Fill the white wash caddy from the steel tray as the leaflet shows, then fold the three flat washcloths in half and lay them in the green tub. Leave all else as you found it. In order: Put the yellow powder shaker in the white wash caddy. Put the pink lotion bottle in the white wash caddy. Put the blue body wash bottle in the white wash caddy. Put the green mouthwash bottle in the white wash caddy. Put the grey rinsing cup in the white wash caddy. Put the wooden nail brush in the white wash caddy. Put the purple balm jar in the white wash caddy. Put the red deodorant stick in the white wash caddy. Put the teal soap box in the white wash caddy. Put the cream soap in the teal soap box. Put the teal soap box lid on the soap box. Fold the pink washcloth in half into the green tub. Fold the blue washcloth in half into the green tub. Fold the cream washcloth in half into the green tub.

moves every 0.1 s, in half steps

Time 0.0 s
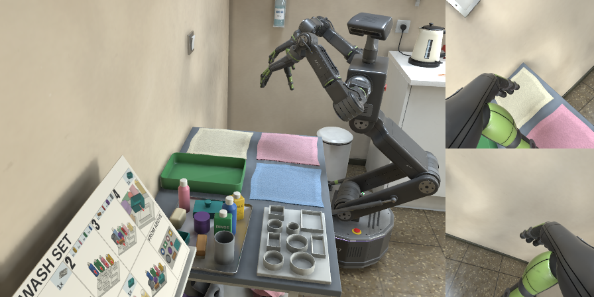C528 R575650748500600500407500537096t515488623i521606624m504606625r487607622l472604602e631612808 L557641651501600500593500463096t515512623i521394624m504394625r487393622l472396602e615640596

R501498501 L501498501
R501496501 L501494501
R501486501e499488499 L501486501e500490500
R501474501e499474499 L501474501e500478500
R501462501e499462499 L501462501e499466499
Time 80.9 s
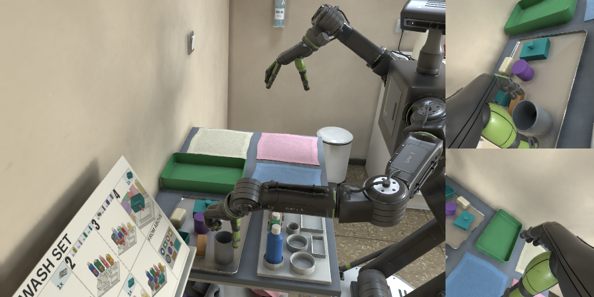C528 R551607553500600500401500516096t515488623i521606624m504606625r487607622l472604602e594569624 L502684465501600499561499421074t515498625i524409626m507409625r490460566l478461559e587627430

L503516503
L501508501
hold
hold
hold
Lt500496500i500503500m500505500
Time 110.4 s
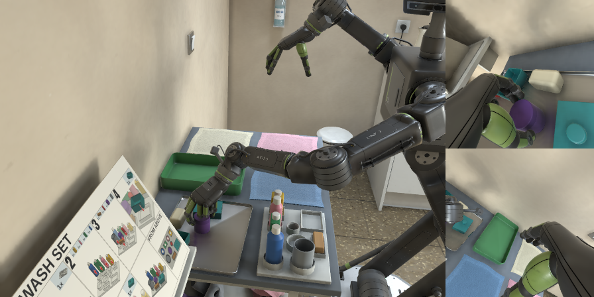C528 R552596553500600500401500516096t515488623i521606624m504606625r487607622l472604602e594558624 L485693496494600495583508555053t515487624i524418626m507419625r490460566l478461559e568627465

Lt500496500i500505500m500505500
Lt500496500i500505500m500505500
Lt500496500i500505500m500505500
Lt500501500i500505500m499500500
Lt500499500i500501500m500501500
Lt501492499i500503499m500504499r500500499l501500499
Lt501484498i499506499m500507498r500500497l501500497
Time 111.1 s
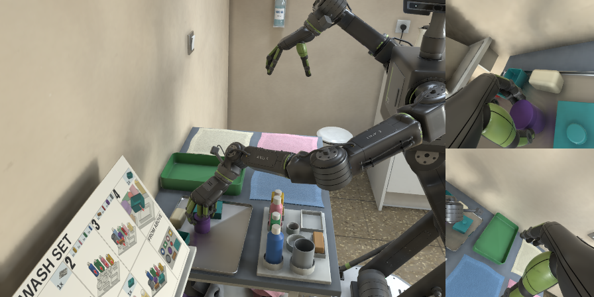C528 R552596553500600500401500516096t515488623i521606624m504606625r487607622l472604602e594558624 L485692496494600495583508555045t515485624i524425626m506424625r490460566l479461559e568627465

Lt501481497i499508499m500508498
Lr500500497l501500497
Lt501482497i499510499m500510498r500500497l501499498
Li499510498l501499498
Lr500500497l500500498
hold
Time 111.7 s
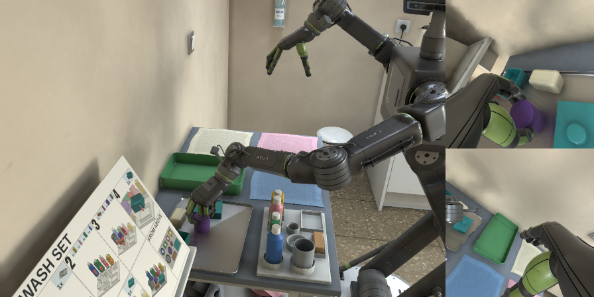C528 R551596553500600500401500516096t515488623i521606624m504606625r487607622l472604602e594558624 L485692496494600495583508555043t515483624i524426625m506425625r490460560l479460554e568627465

Li499508498r500499497l500500498
L503494503
L504486501
L504476501r500499498l500499499
L504466501
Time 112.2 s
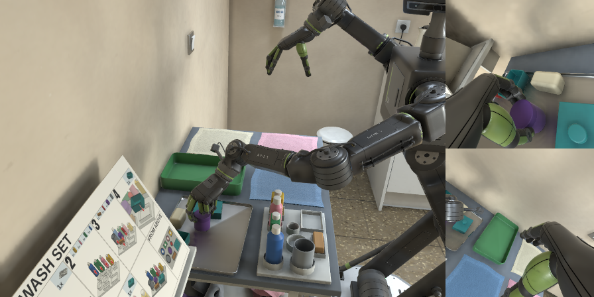C528 R551596553500600500401500516096t515488623i521606624m504606625r487607622l472604602e594558624 L485690496494600496583508555043t515483625i524426625m506425626r490459557l479460552e568626464

L506458500
L507450498r499499499l500499499
L513446498
L521444495499498501500e501474479
L536448490500494500500e505474472
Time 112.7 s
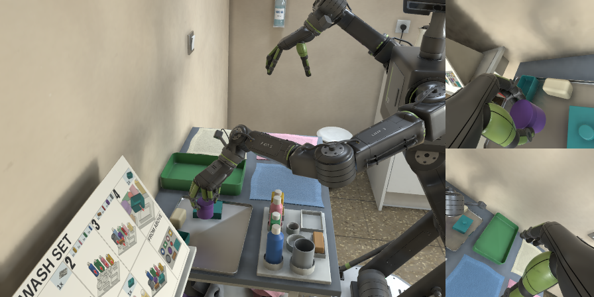C528 R551596553500600500401500516096t515488623i521606624m504606625r487607622l472604602e594558624 L489677495493600495582508556043t515483625i524426625m506425625r490458556l478458551e568621459

L550452484500490500500
L559458481499488499500
L562458481499486499500
L563458482500486500500
L563458482500486500500
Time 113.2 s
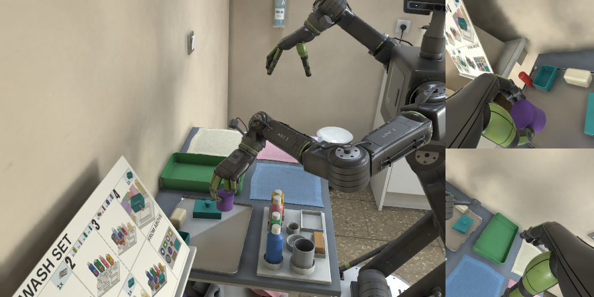C528 R552596553500600500401500516096t515488623i521606624m504606625r487607622l472604602e594558624 L504666490494600494575509565043t515483625i524426625m506425625r490458556l478458551e572617449

L562460481500488497500
L562460481500488497500e516482471
L562462481500488500500e516484474
L564468481500490500500e519488474
L569480482499492499500e523490469
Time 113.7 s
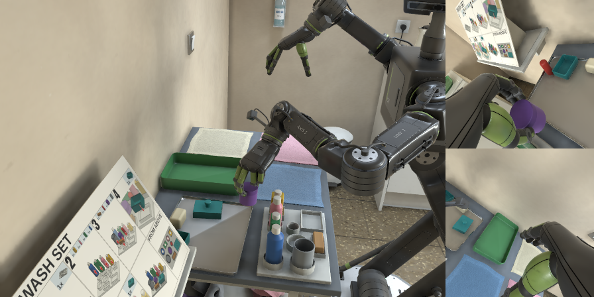C528 R552596553500600500401500516096t515488623i521606624m504606625r487607622l472604602e594558624 L520657484494600494568508573043t515483625i524426625m506425625r490458556l478458551e578614440

L571488482e528496466
L571494482e533498465
L571498482
L574498482
L574498482
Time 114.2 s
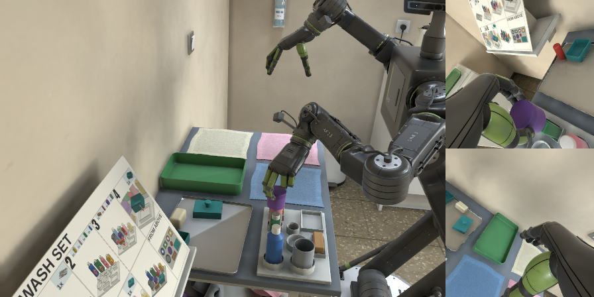C528 R552596553500600500401500516096t515488623i521606624m504606625r487607622l472604602e594558624 L540656478495600493568509573043t515483625i524426625m506425625r490458556l478458551e586613431

L570500483
L566504485501500499500
L553518487
L538538491
L523554496
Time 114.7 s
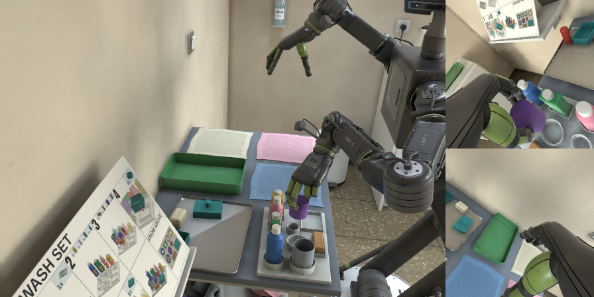C528 R552596553500600500401500516096t515488623i521606624m504606625r487607622l472604602e594558624 L553662475495600494568508573043t515483625i524426625m506425625r490458556l478458551e595613424

L511562500
L506560500e501512501
L504554501e500514503
L503544503e500516503
L503538503
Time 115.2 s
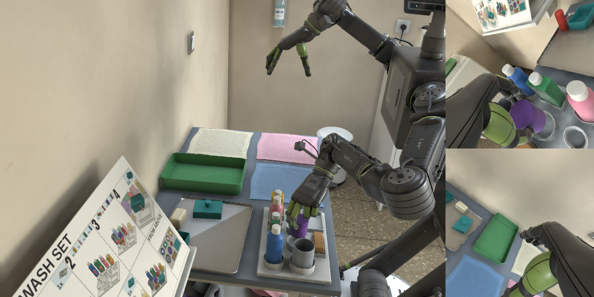C528 R551596553500600500401500516096t515488623i521606624m504606625r487607622l472604602e594558624 L554678474495600493568508573043t515483625i524426625m506425625r490458556l478458551e596618425

L501530501
L501520501
L503512503
hold
hold
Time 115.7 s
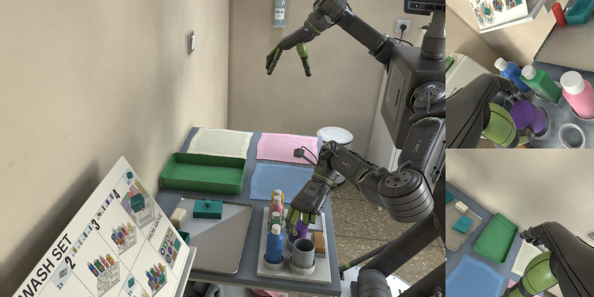C528 R552596553500600500401500516096t515488623i521606624m504606625r487607622l472604602e594558624 L554682474495600493568508573043t515483625i524426625m506425625r490458556l478458551e596620425

L501496501
hold
L501498501499500499500
L502500504496500496500
L502504504496500496500
L502508504494500497500
L503512503
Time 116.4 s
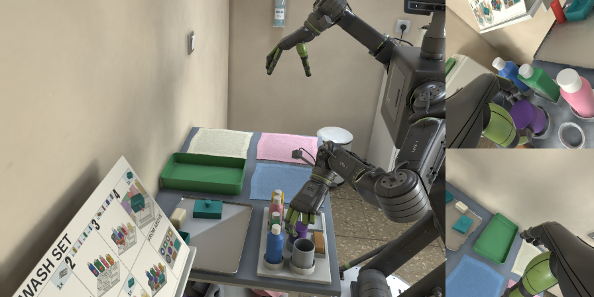C528 R551596553500600500401500516096t515488623i521606624m504606625r487607622l472604602e594558624 L554683474498600491568508573043t515483625i524426625m506425625r490458556l478458551e594621427

L503516503499500499500
L501518501
L501516501
L503510503
L503506503
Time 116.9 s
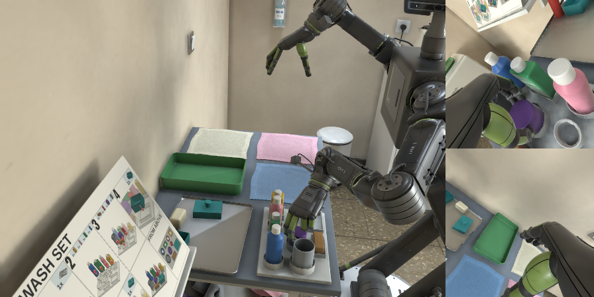C528 R552596553500600500401500516096t515488623i521606624m504606625r487607622l472604602e594558624 L554688475499599490568509573043t515483625i524426625m506425625r490458556l478458551e594624428

L501504501
hold
hold
hold
Lt500490499i500504500m500505499
Lt499500500i500501500m500501500
